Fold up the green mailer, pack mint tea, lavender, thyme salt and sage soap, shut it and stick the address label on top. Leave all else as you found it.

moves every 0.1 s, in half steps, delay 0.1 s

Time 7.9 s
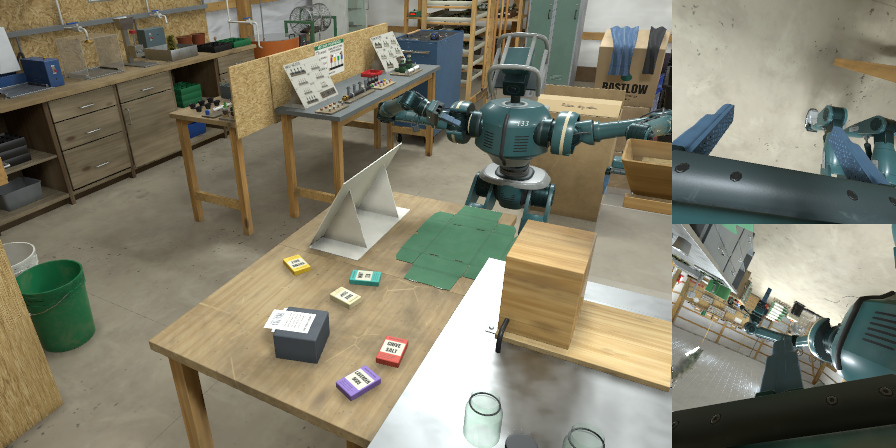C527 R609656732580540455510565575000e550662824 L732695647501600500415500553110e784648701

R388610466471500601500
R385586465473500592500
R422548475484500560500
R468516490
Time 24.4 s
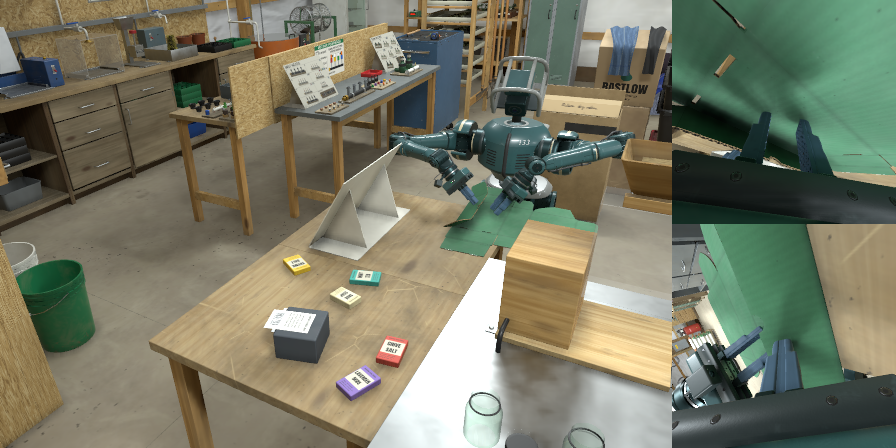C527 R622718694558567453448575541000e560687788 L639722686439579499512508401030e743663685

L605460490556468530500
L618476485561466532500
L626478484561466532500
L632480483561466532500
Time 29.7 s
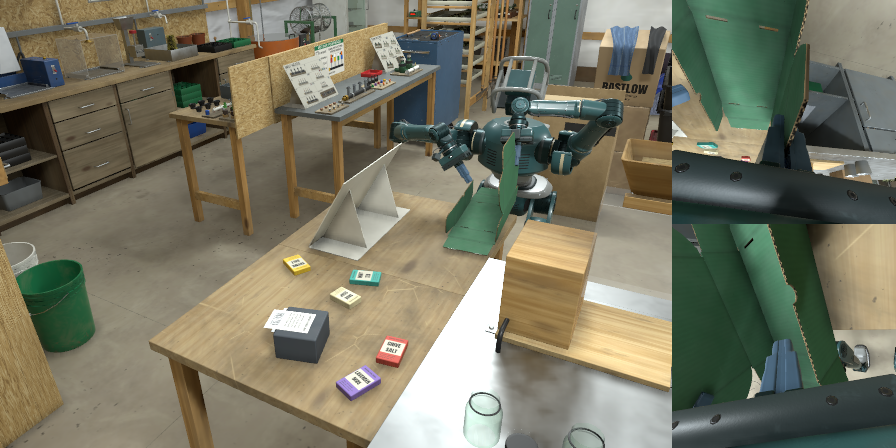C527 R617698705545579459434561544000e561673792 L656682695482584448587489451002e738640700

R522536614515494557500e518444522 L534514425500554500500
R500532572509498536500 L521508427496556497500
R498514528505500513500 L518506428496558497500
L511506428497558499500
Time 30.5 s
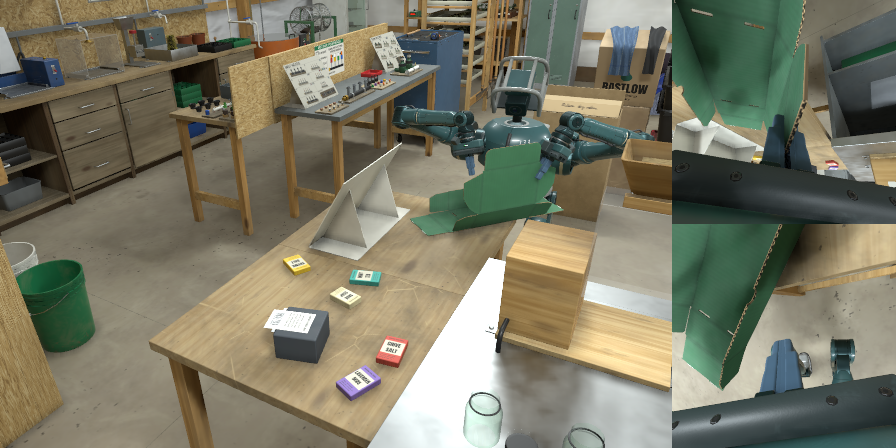C527 R624702726514594468416528546000e564661797 L664684667450585482526495403002e760666689

L469502446494556501500e449504479
L458502452496556500500
L451502455496556500500
L442504460496558502500
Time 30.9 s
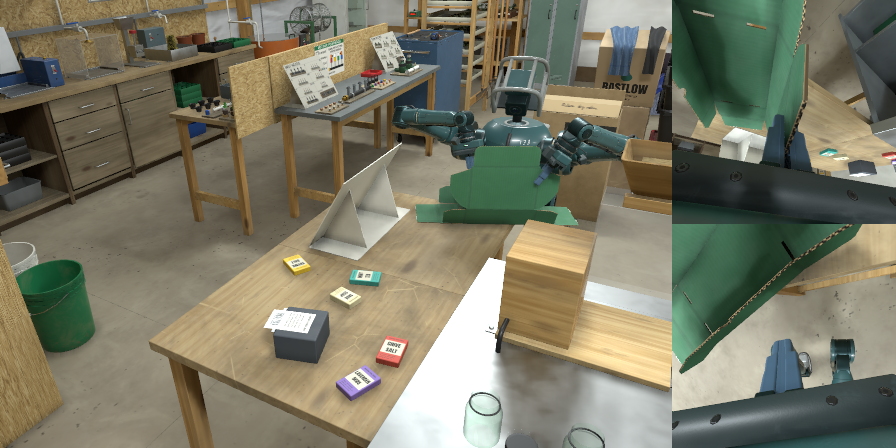C527 R624702726514594468416528546000e564661797 L659684656447585503485494401002e750668685

L445504467496552502500e393492491
L464504482496532502500
hold
hold
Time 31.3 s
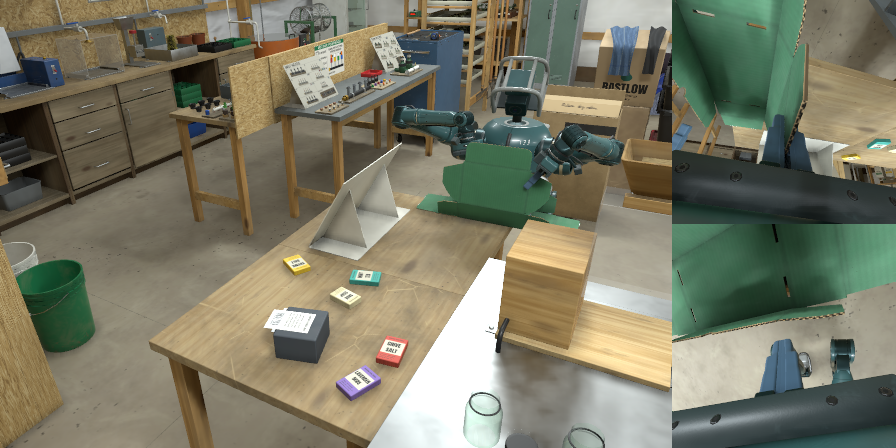C527 R624702726514594468416528546000e564661797 L649684650451584521452494412002e730667682

L498504496
hold
hold
B500503496
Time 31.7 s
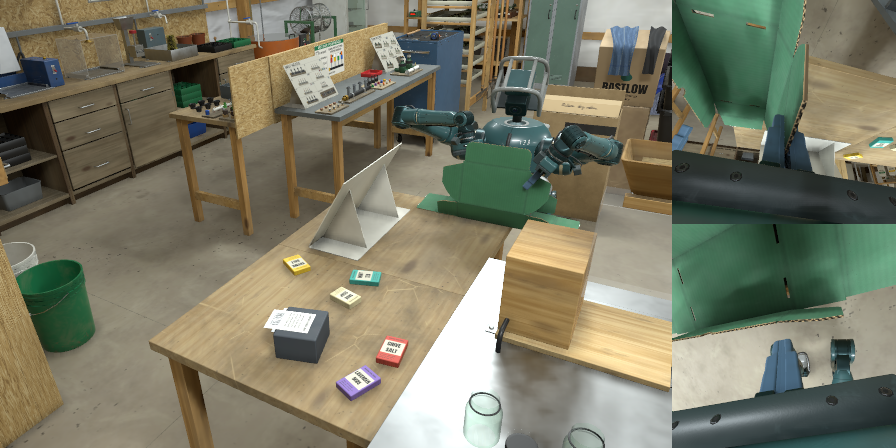C527 R624702726514594468416528546000e564661797 L649684650451584521452494413002e729667682

B501507491
R500500500 B501512484
B502516478
B502520471
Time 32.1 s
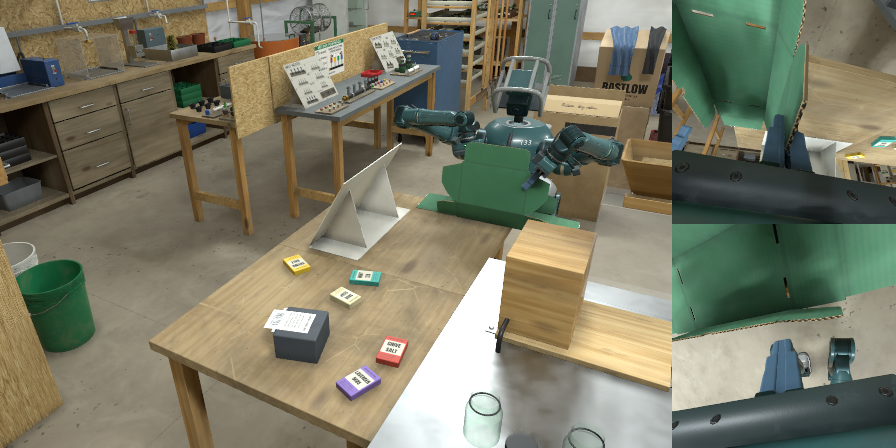C527 R624702726513594467417528548000e568661799 L647684649452584523449494414002e728667678

B503524466
B503528461
B504532457
B504534453
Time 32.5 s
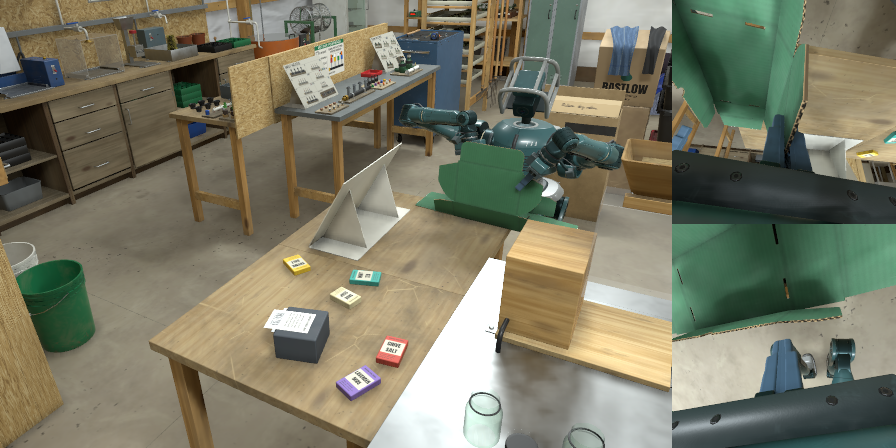C527 R625702727510594466422528555000e575661804 L641684648454585527442494419002e725667670

B505536450
B505537447
B505539446
B505539445
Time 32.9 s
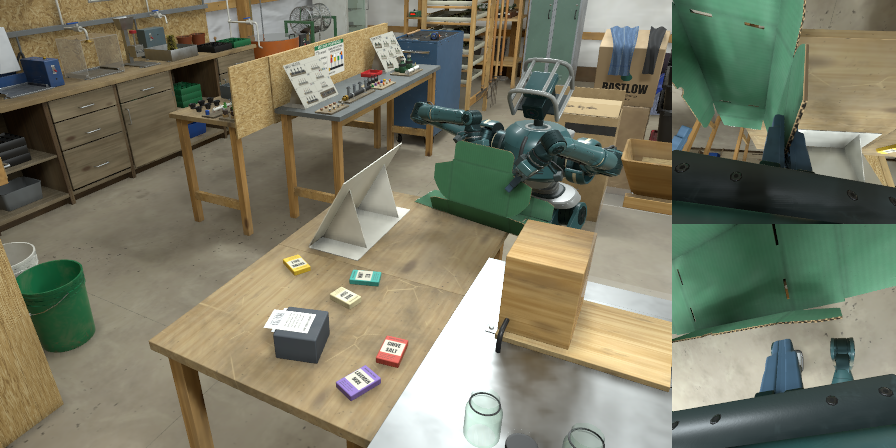C527 R628702727505594465430528566000e588661810 L632684646458585533431494428002e718667657

B505539446
B505538447
B505537448
B505536450
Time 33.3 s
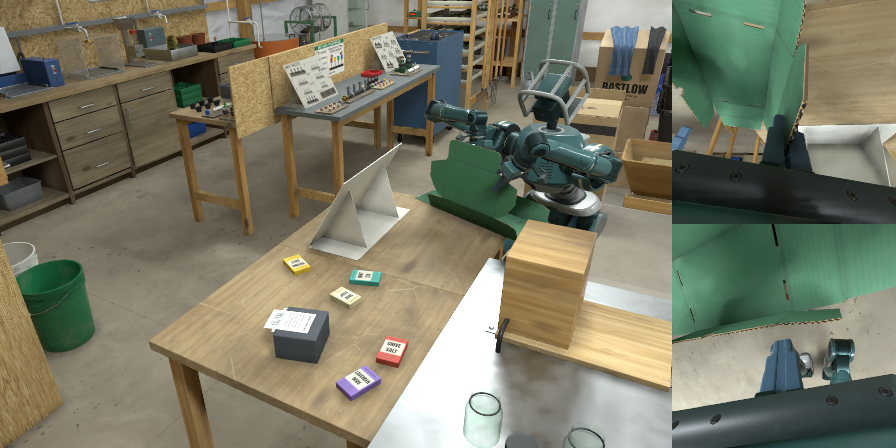C527 R630702726499594465441528576000e604661815 L622684646464585539420494440002e708667643

B504533454
B503530458
B503527463
B503523468
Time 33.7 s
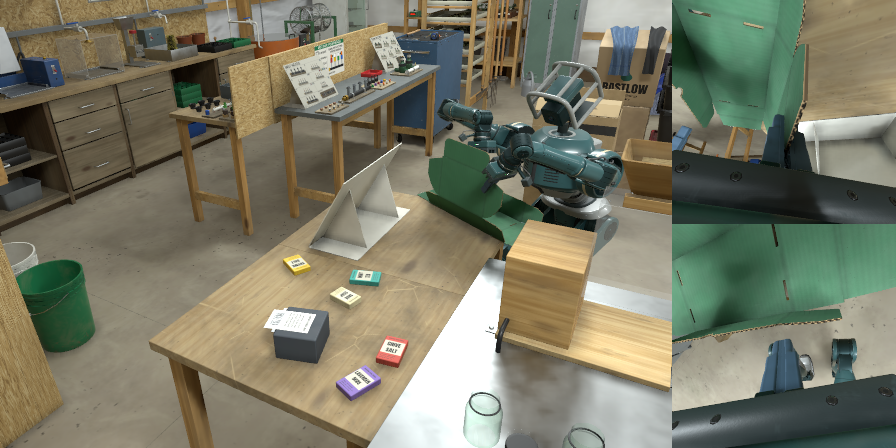C527 R632702726495594465452528583000e619661817 L613684647470585543413494451002e698667633

B502519473
B501515479
B501510486
B501505493
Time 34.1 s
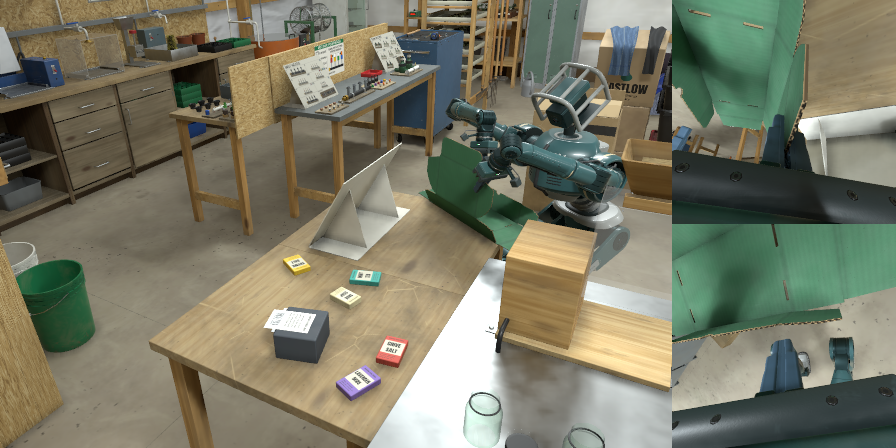C527 R633702725492594466459528587000e627661817 L608684649474585546409494459002e692667627

hold
hold
hold
R495500502500498500500 L482500487500500500500
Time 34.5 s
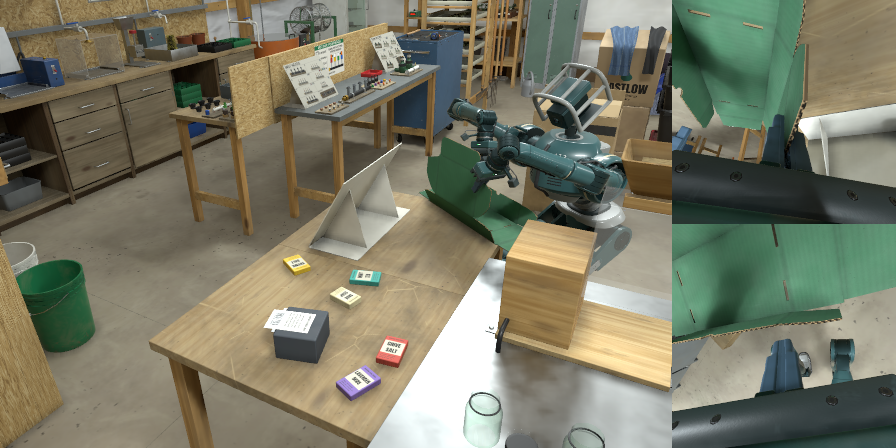C527 R633702725491594466460528587000e628661817 L607684649474585546409494460002e691667626

R490500502 L465500476
R488500503500496500500 L463502475
R488500503500496500500 L473504482
R488500503500496500500 L483504489
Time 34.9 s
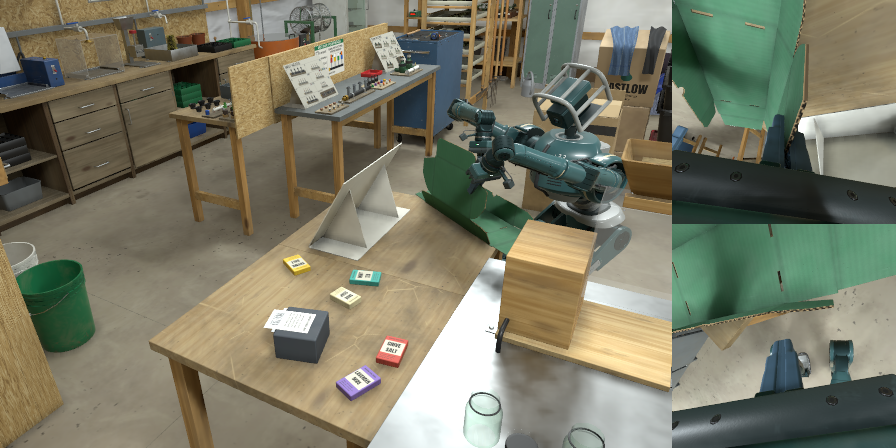C527 R631702726492594466459528587000e628662818 L602684646476585546408495460002e684666632

R488500503500496500500
R488500503500496500500 L502502501
R488500501500496500500 L509502504
R493500501 L521502508
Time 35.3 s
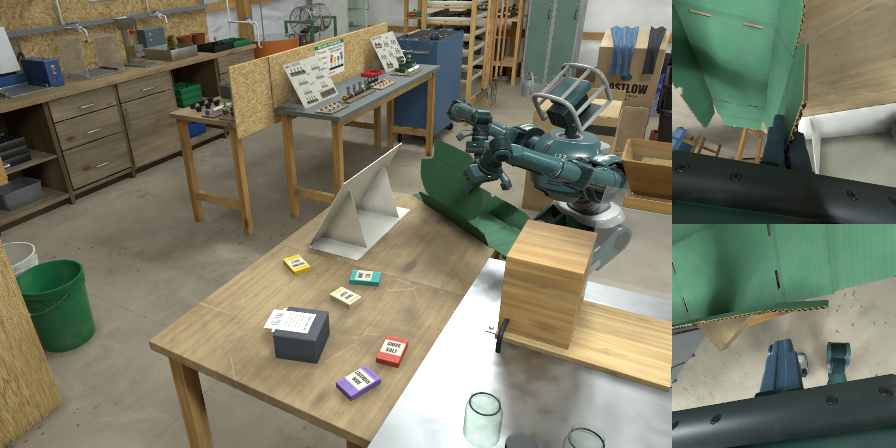C527 R629702726493594466456528585000e628663819 L600684645475585546409495460002e682666634

L528502511
L524506510
hold
hold
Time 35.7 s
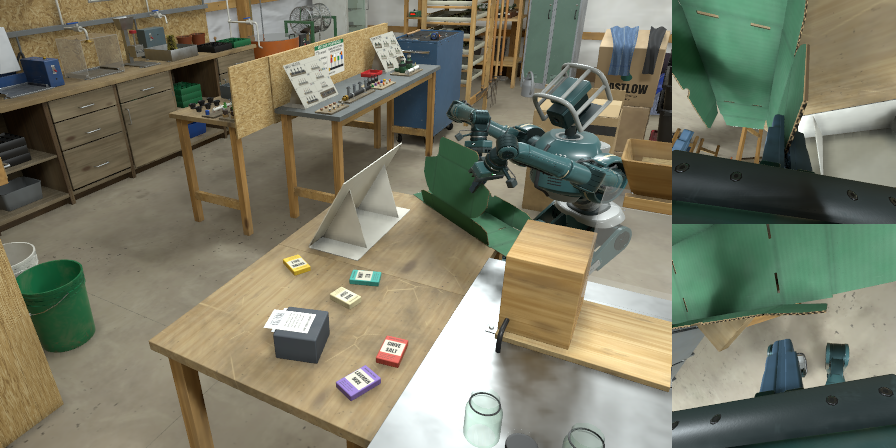C527 R628702726493594465455528585000e628664819 L604683646472585545409492459002e689666628

hold
R498550499
R493592501
R471588510504500497500e490536511
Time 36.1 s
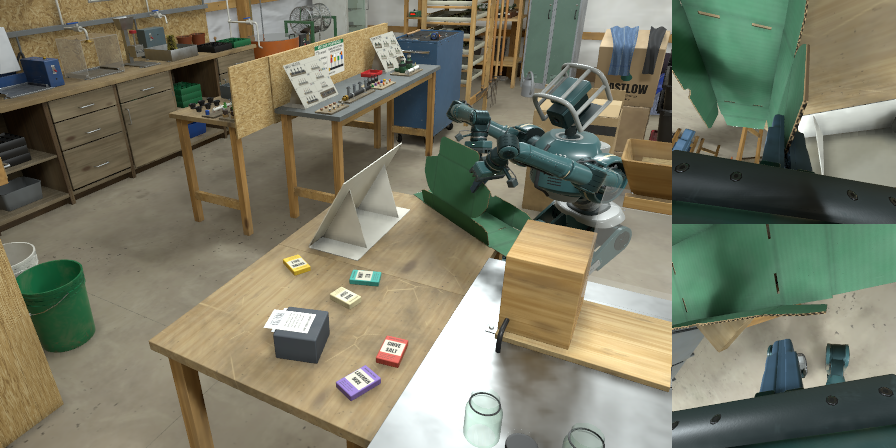C527 R628705726493594465455528585000e627665819 L605683646472585545409492460002e689666628

R446548518507502499500
R425520508510502498500
R417508488512502497500
R422502460512502497500 L502512501
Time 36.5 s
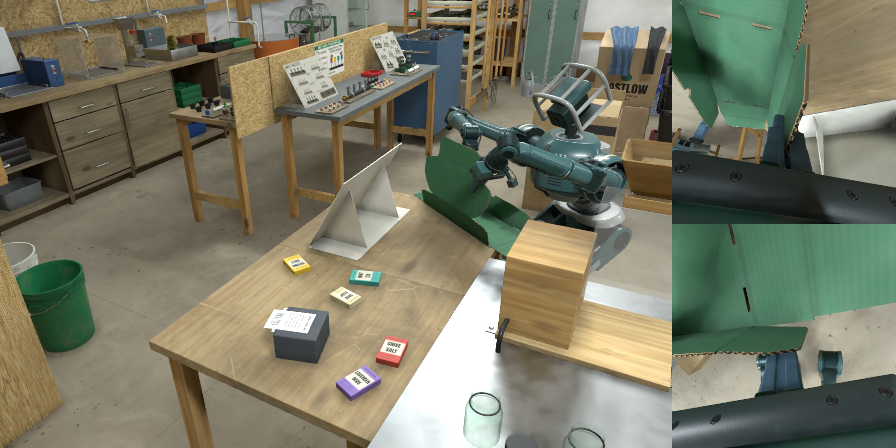C527 R617718728495595471457524587000e624671817 L605683646472585545409492459002e689666628

R438500436512502497500
R468500420512502497500e483480398
R502500414512502499500
R538498423512500499500
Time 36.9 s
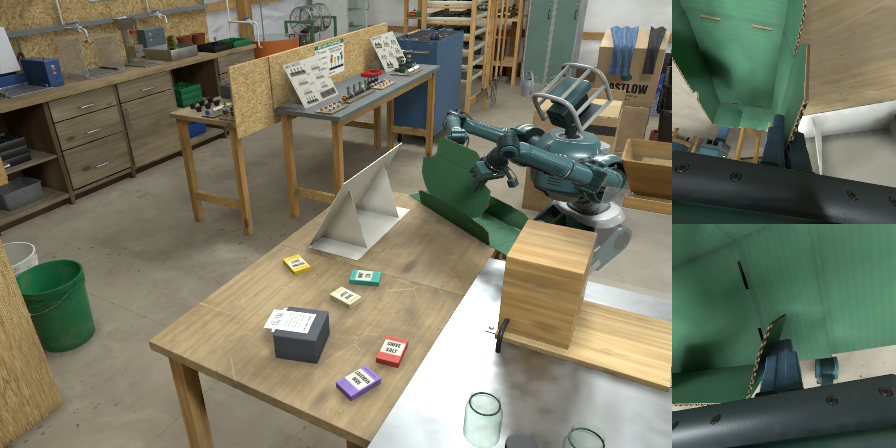C527 R606718717497598479458518589000e621669802 L605683646472585545409492458003e689666628

R561500439510500498500
R569500460507502499500
R562502479507502499500
R537502492
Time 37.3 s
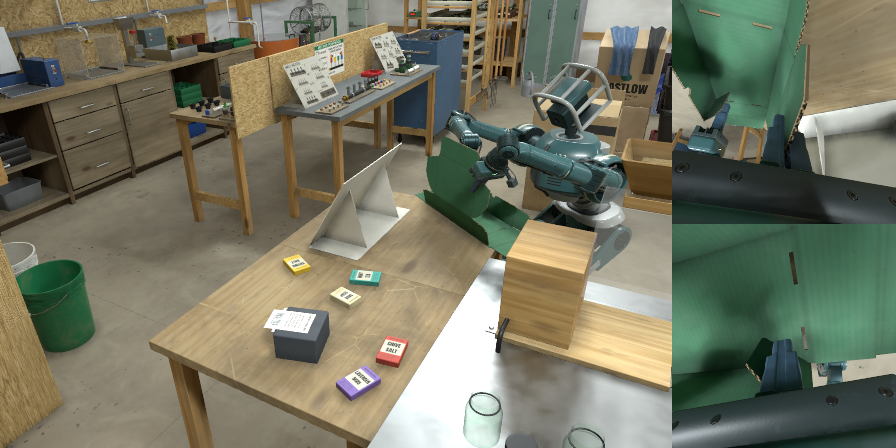C527 R618718704498599487459511590000e622665785 L605683647473585546409492460002e689666628

R510494498
R468458507496498500500
R435422519487498498500
R420418545469498487500e498508581
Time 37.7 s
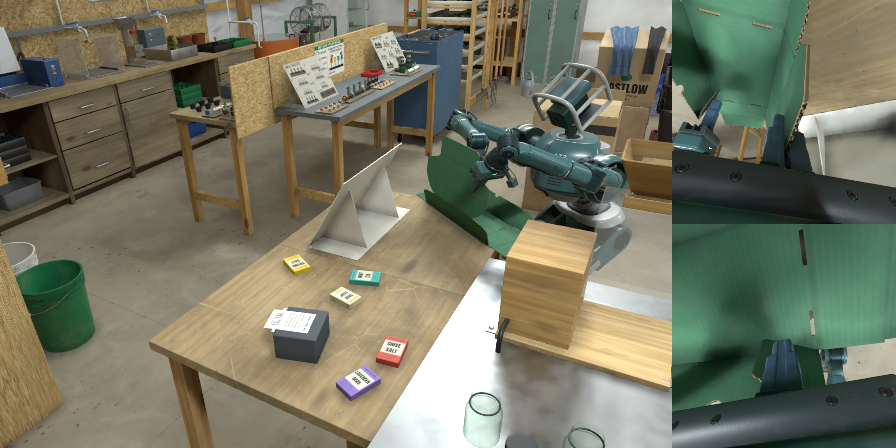C527 R619715704498599487459511590000e622664786 L605683647473585546409492460003e689666628

R416442566451498476500e493540619
R409478578445506466500e490572620
R401506574449514459500e494584595
R394532562453520455500e496586563
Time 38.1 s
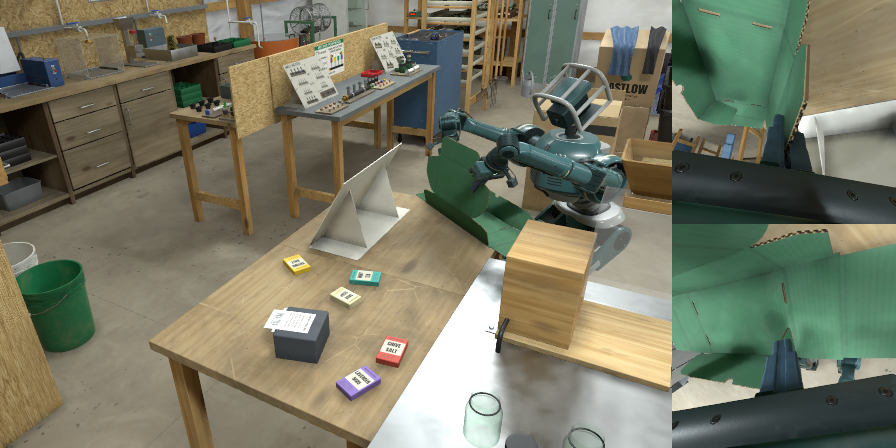C527 R602702716512590459463542583000e621671806 L605683647473585545409492460003e689666628

R391546545458522455500e491574522
R398550508468518460500
R409544471477516469500
R432536444484512474500
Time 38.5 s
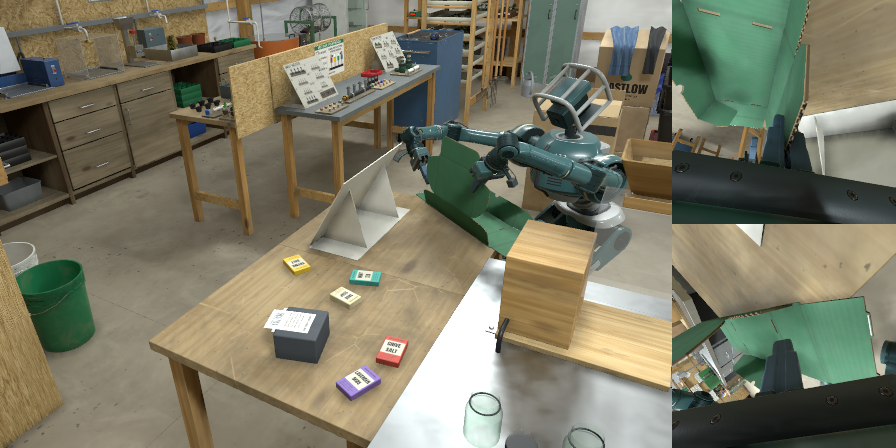C527 R580710725529567432493572568000e619686811 L605683647473585545409492460003e689666628

R456526436490510480500
R491516437495504488500
R527506444497500501500
R552502467495496515500
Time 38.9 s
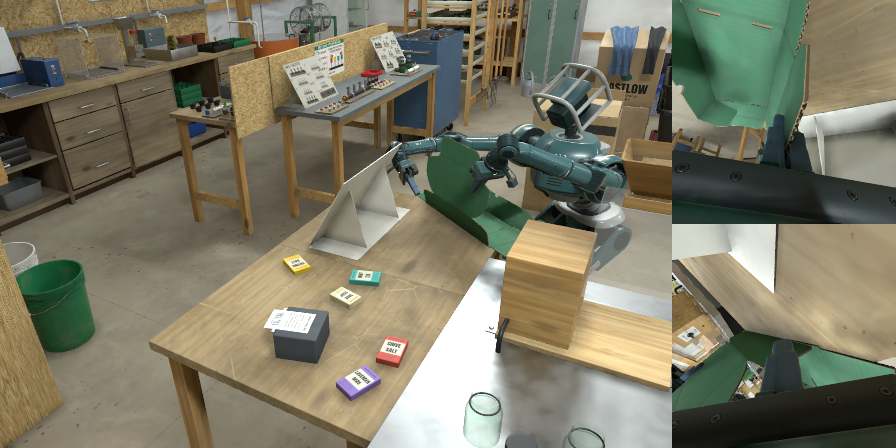C527 R570716714534556424508578562000e616692794 L605683647473585546409492460003e689666628

R563500498493494532500
R568500515492492543500
R571504506500488554500
R568510489513486564500
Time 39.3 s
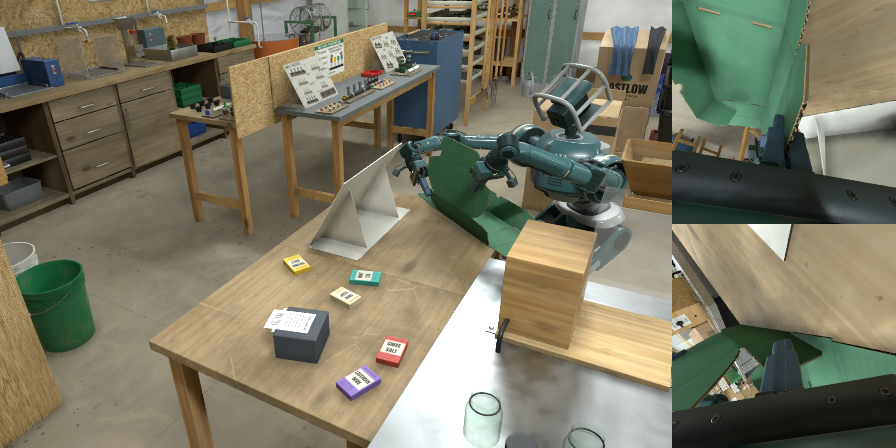C527 R582715712525558422491581558000e618693809 L605683647474585546408493461003e688666628

R558502464525490568500e506438505
R548502448535498564500
R531502433543506554500
R511502427543512543500
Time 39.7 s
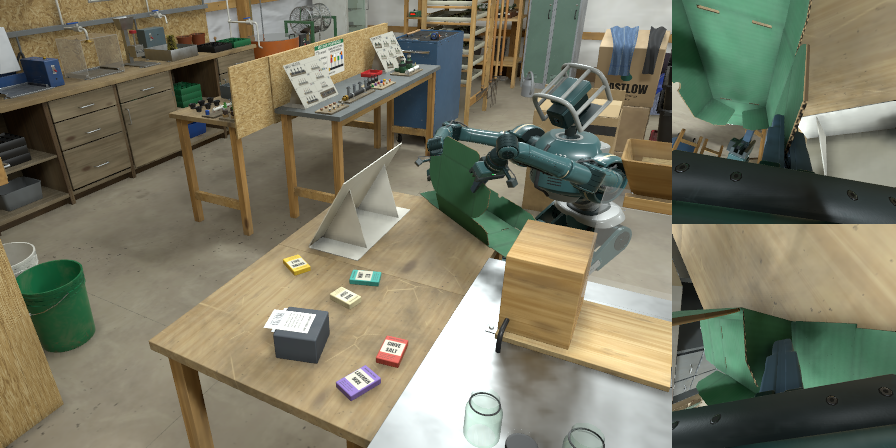C527 R594716706499575434453558567000e620682812 L605683647474585546408493461003e688666628

R494502430538514532500
R483500443530514521500
R485500466516510512500
R495494491505504503500
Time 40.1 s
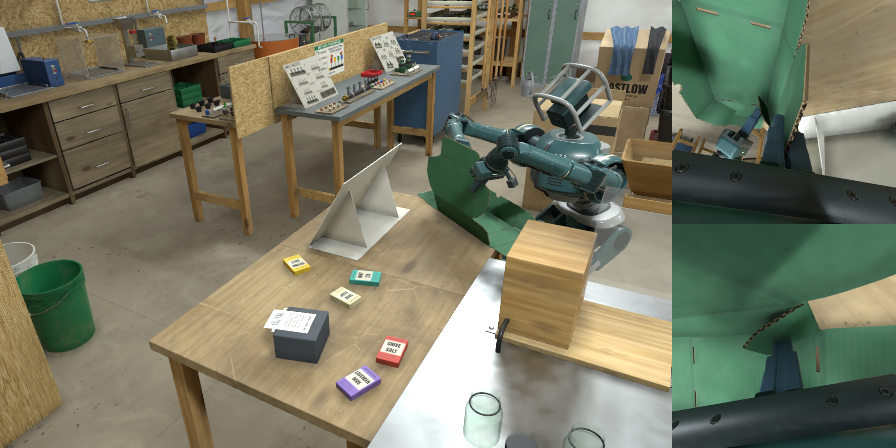C527 R594717691472587459450523583000e620668787 L605683646473585545409493460003e688666628

R515460528499498488500
R530424557496496476500
R523420580492492467500
R505438594485490462500
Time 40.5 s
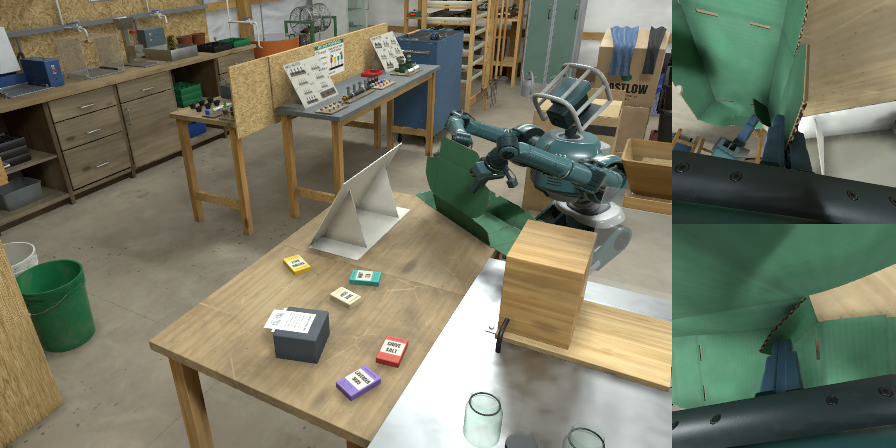C527 R596709696479589459451527583000e621666792 L605683646473585545409493460002e689666628

R485462608481492457500e505534598
R473476618479496456500
R464494625478502454500 L502510496505500498500
R458508626478508454500 L504508493509500500500
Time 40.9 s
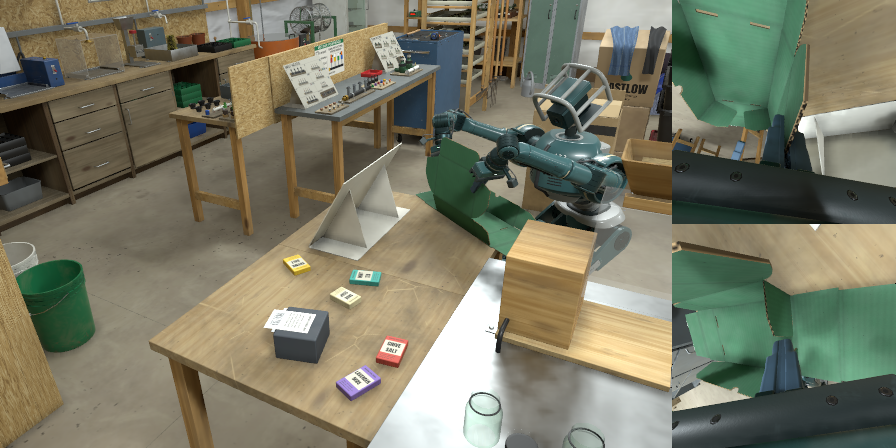C527 R595699718505585448458549576000e622672812 L605683646473585545409493460002e689666628

R456520621479512452500 L505508489511500501500
R458532609480512455500e517546553 L506510492510500503500
R464558587484510465500e514540540 L505510489510500503500
R474580558490506480500 L507510486513500502500
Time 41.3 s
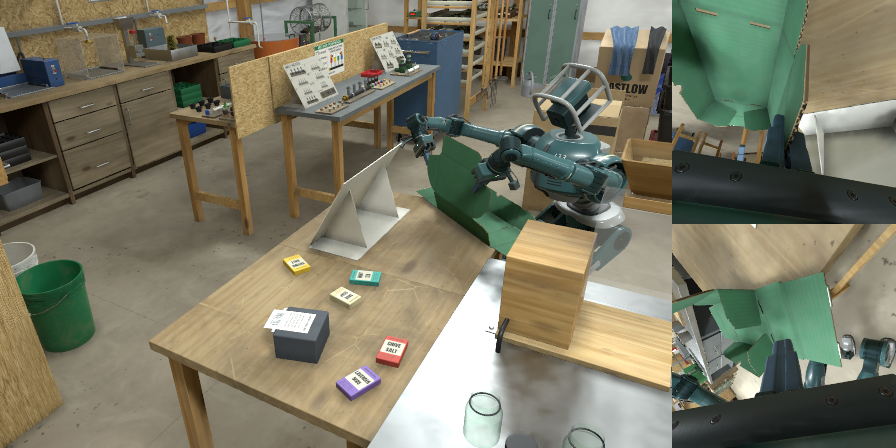C527 R587702743527570434484571569000e626683827 L606683645472583549409493460003e690668626

R491584518496504489500 L505512485513498502500
R507572481 L505514485511498501500
R521542452 L505516489
R526508437
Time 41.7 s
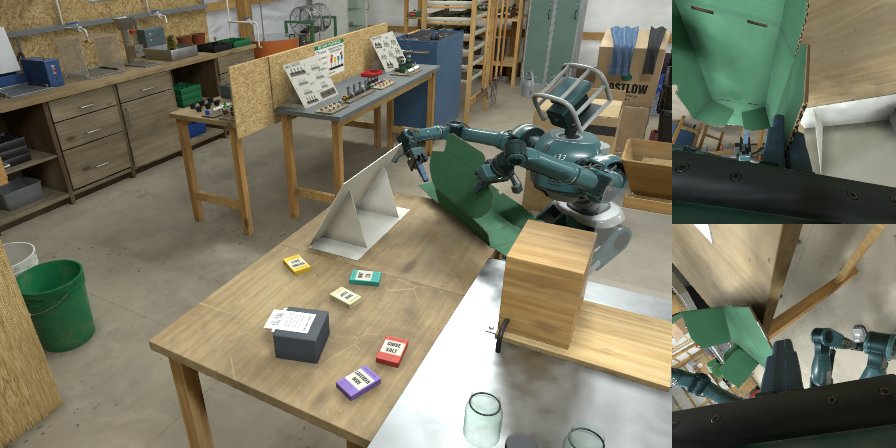C527 R585718748531564430494575566000e627691831 L607682643469579553409491459003e692669624

R527454435 L502518496501500494500
R525412439 L501520498499500493500
R530400434e484456463 L500516504497500492500
R536416422e485452457 L498514508496498494500
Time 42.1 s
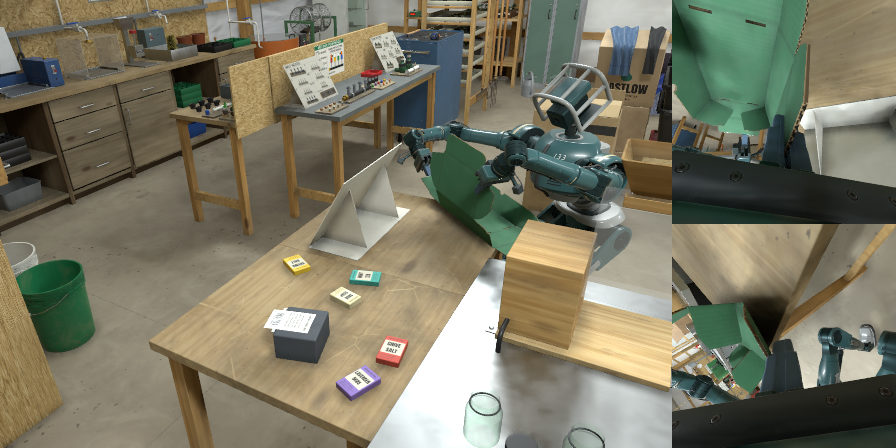C527 R590711736531564430493575566000e625688826 L607683642470580552409492460003e691669624

R542434409 L495512511496498494500
R544448406 L494510513495498496500
R540464408 L492506516495498496500
R536480422 L491506518495498497500
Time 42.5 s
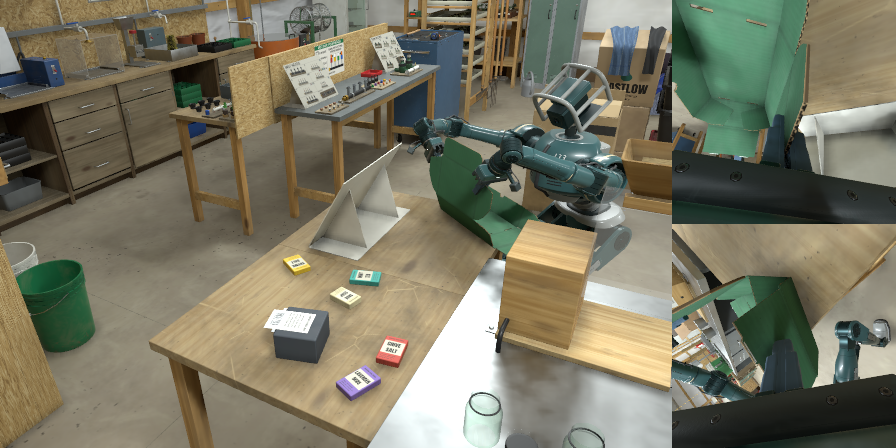C527 R598696719531565430493575566000e622680816 L606684644473583548409494460003e690668626

R520492454 L493506514496500498500
R506498483
L496504503
hold
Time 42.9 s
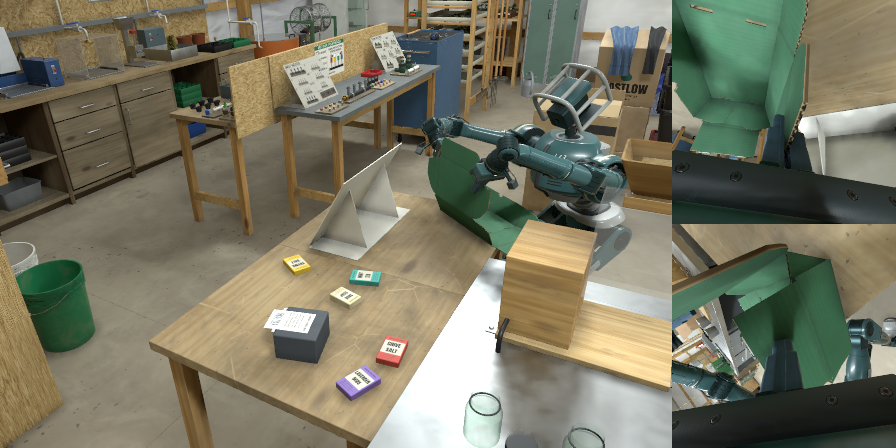C527 R603693708531565430493575566000e620678809 L605684646474584547408494460003e688667628

R500502500
R501504503500504500540
R510514512502522501540 L487506498
R520522523505544503540e529480572 L477506493
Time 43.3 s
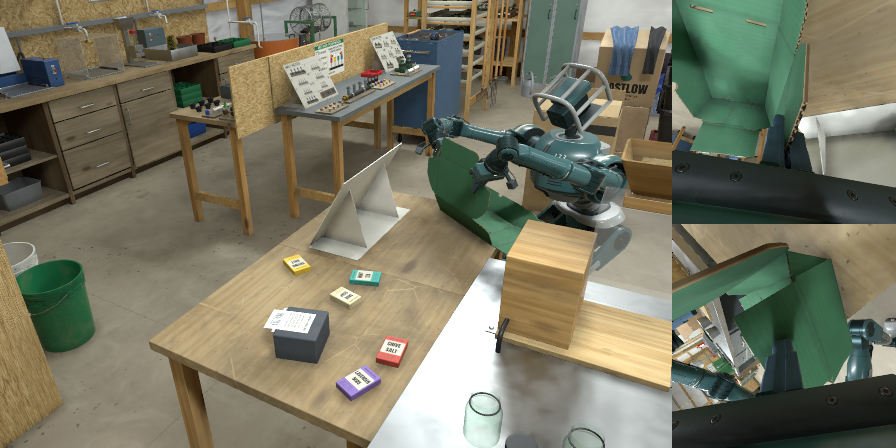C527 R603693708530564430494575566000e620678810 L605684646474584547408494460003e688667628

R529524527505554504540 L475504492
R532522525505556504540 L481502493
R534520521505556503540 L487502494
R538518518505556503540
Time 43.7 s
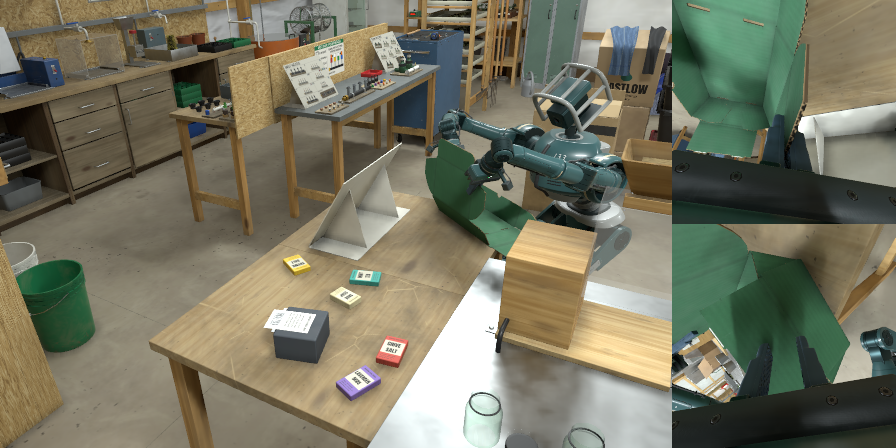C527 R608698713503567426515573567033e627673824 L601684645476585548408495461003e683667633

R541518516505556503540 L503502499
R542518514505558503540 L512502503
R543518512505558503539 L521504508
R541518511505558504500 L524506510
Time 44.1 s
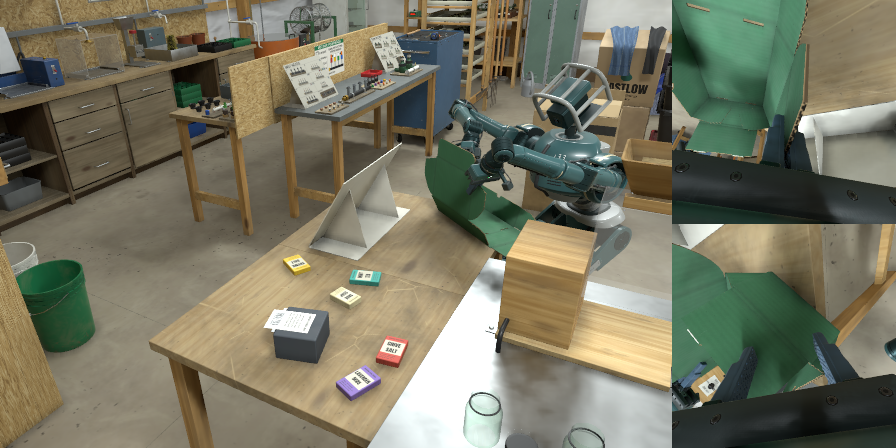C527 R617702717468570436542571557074e633660826 L602684646474584547408494460003e686667630

R532518507505558504500e507434432 L522508509
R521516499504558502500e506432410 L516508508
R515512492504558502500 L511512505
R512508488505558504500
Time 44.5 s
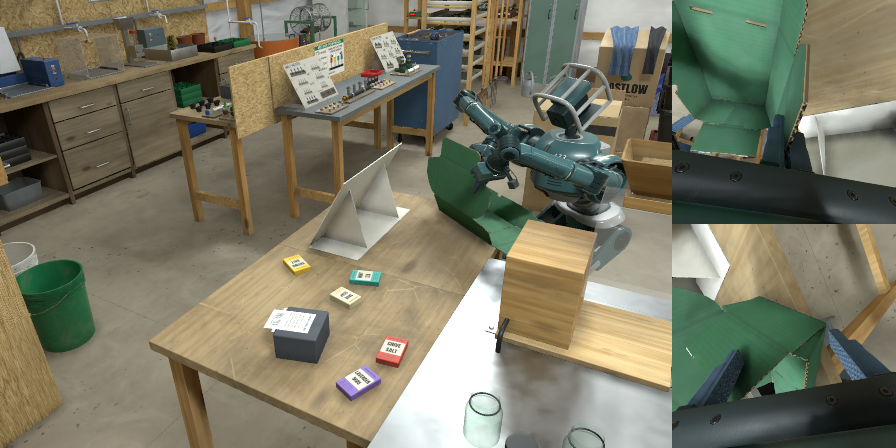C527 R623705718446570453557571540100e634650815 L606684647472584546409492460002e690667626

R509506487505558504500
R502504483505552503500 L503514504
R476500477504532500500
R451498474e495504473
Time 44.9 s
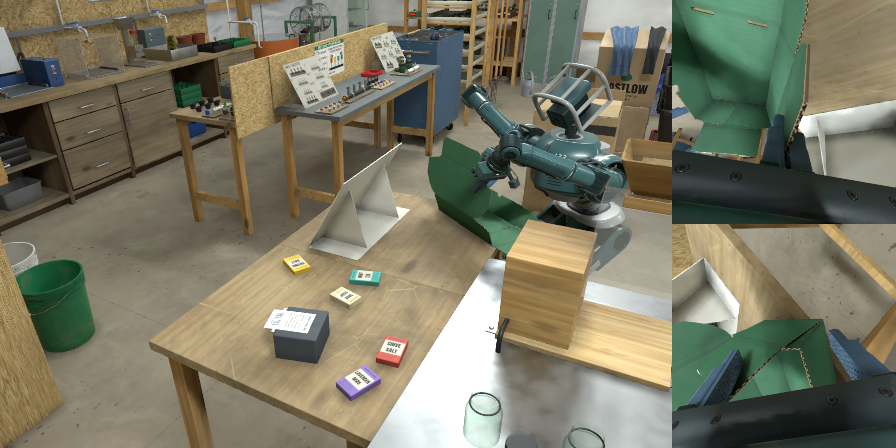C527 R624706715429569483567573515099e637641789 L606684647472584546409491460002e691667626

R449498477500498500500e493510496
R462498482500494500500
R477496484500492500500
R485494486499490502500
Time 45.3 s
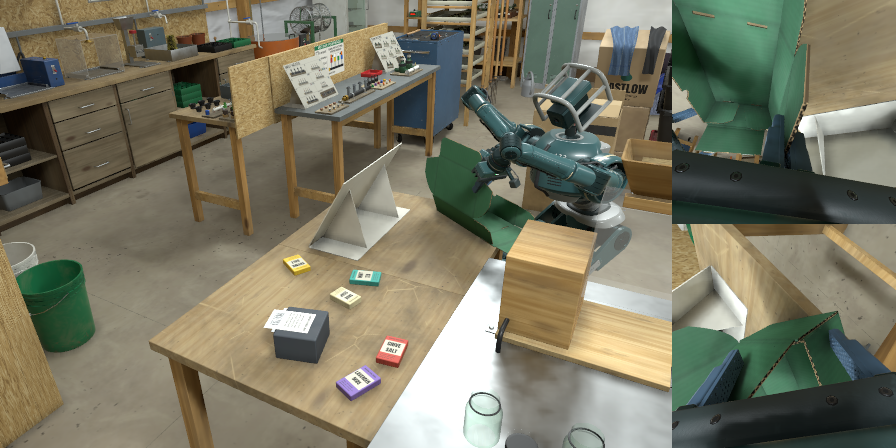C527 R616705712429569484567572515100e636642788 L606684647471585545409491459003e691667626

R491494482499480502500
R497498479498468499500
R502500474502460492500
R504504473506456487500
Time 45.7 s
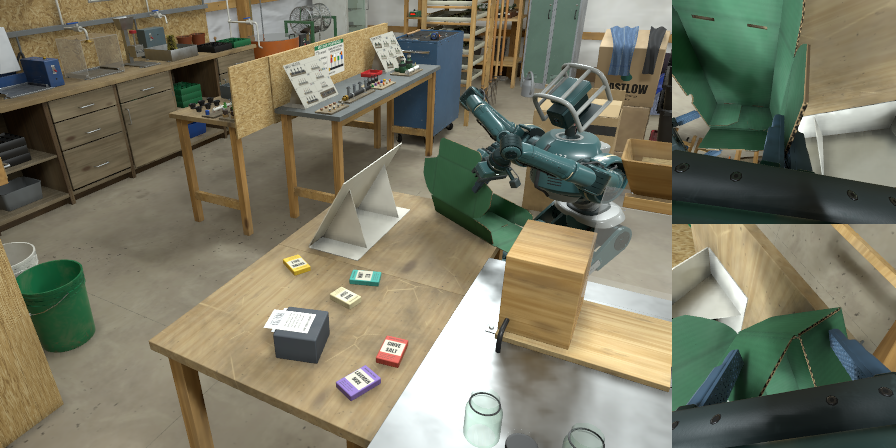C527 R614705710432569475565572524100e634644792 L606684647471585545410491458003e691667626

R506510474512458479500
R505514476518462473500
R502520479523468467500
R500522482527474464500
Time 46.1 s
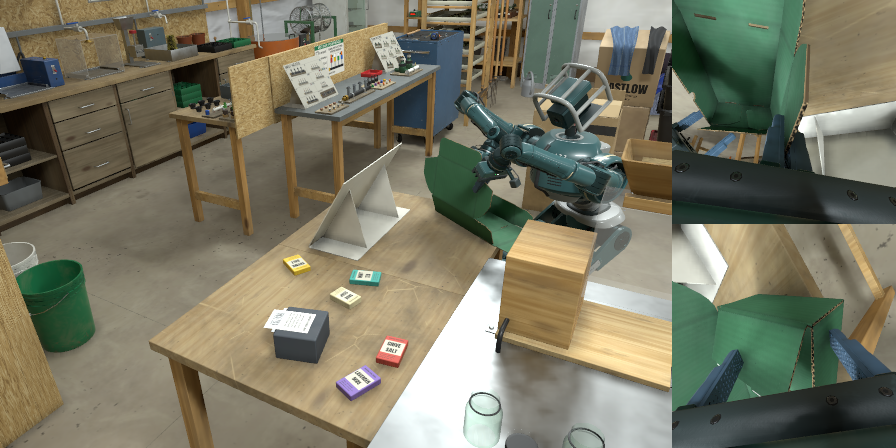C527 R616706705451580465564560547100e631649797 L607683647472585545409492458003e691667626

R501526485528480465500e485520457
R499526488529486468500
R500530491526490475500
R498538495524490483500
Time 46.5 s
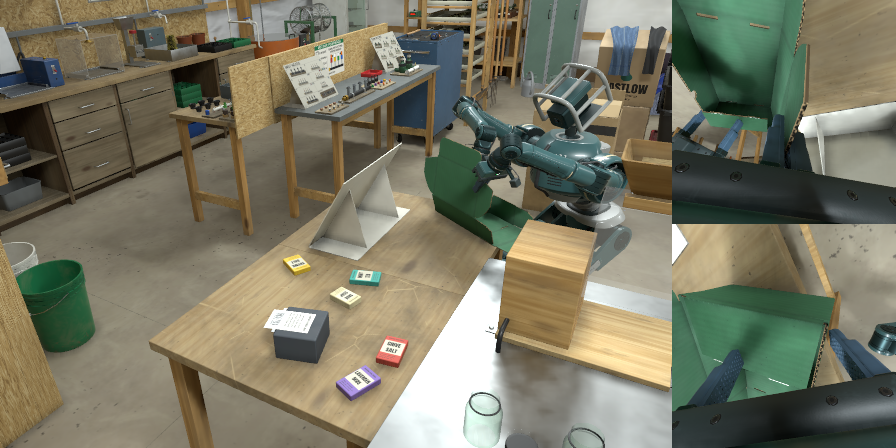C527 R616709703475594477568534565100e628653790 L607683647472585545409492458003e691667626

R499548497522488486500
R498558499523484489500
R501564507522472495500
R503570517521460502500
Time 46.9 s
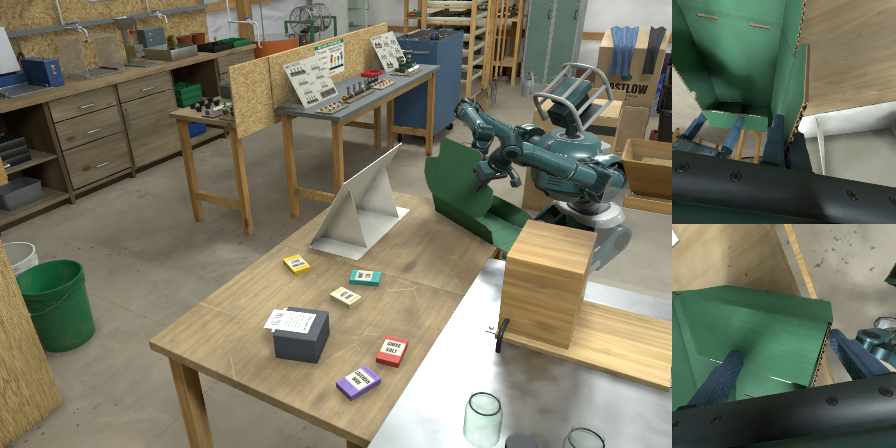C527 R615709703479597485565525572101e628653786 L607683647471585545409492458003e691667625

R511572528526444506500 L496518503
R513570537532432511500
R495570538538424518500e488518510
R465566534540420522500e488520507
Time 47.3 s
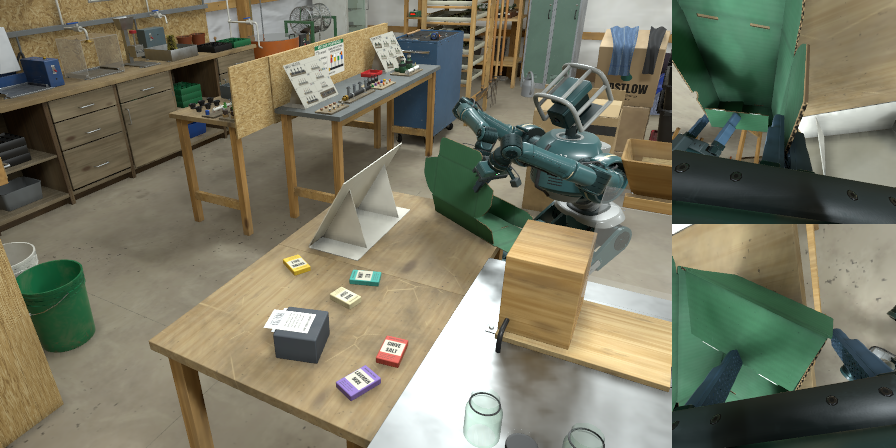C527 R616711706469593480534530589103e627654792 L608683648473585546409494459003e690667626

R446560520545420526500e487522496
R437554511545428526500e486522487
R452512494524452519500
hold
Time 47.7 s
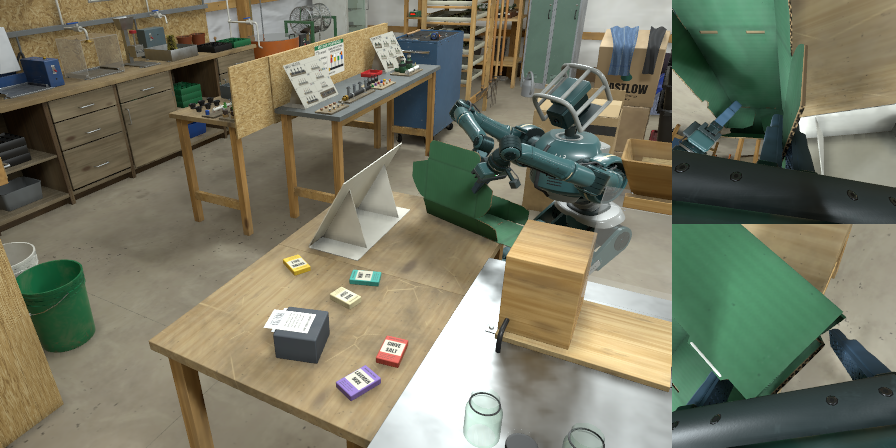C527 R607718709460590483489514598100e625657792 L606684647472584546410494457006e691668626

hold
hold
R512500497500504500500
R528496498500512500500
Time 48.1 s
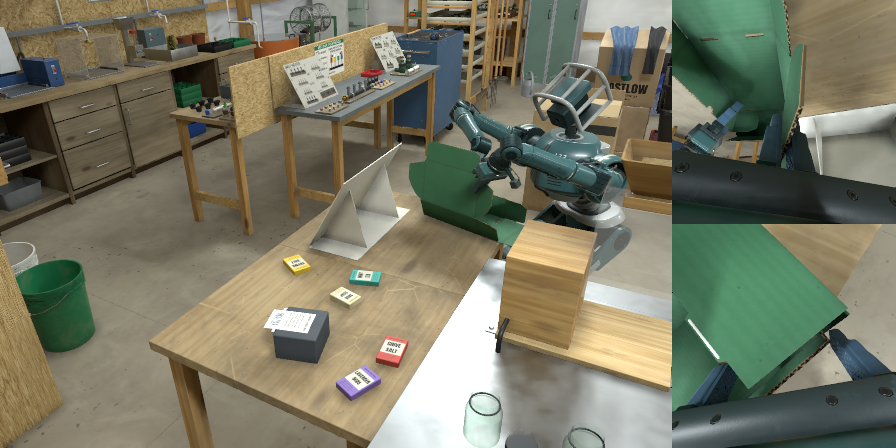C527 R605718709459590484480509598100e625657792 L607684647471585545410493457006e691667625

R537492498500516500500
R537490498500516500500
R538486496500516500500
R538478496500518500500
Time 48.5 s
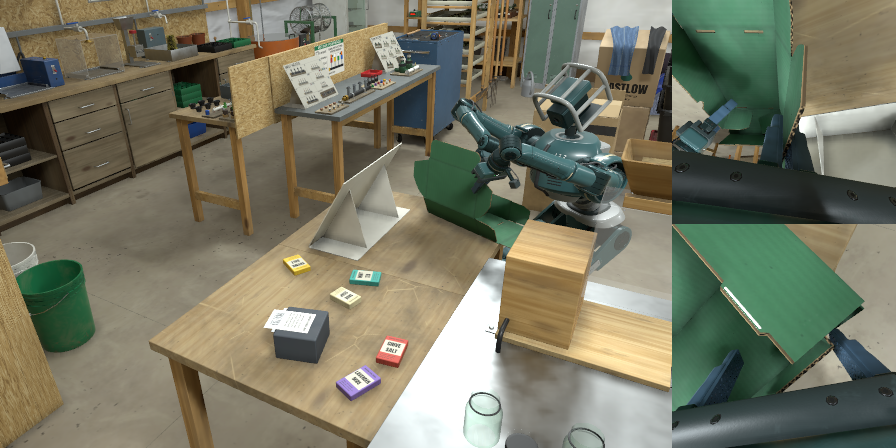C527 R612716709458590488490509599100e627654789 L606684647472584546410493458005e691667625

R540468495500518500500
R538454494500516500500
R531438495501514498500
R522422495501510498500e529464494
